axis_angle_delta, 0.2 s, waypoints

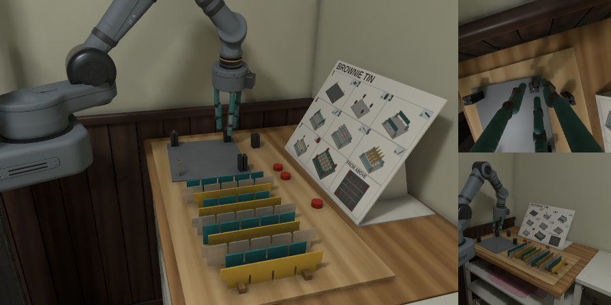R 585 52 67, 7 19 -98, 98 16 10, 39. Base. Camera -9 -873 470, 50 77 -41, 84 -54 0

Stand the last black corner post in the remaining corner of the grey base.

position: 0.4 -0.6 3.2; rotation: -0.75 0.49 0.45 1.1
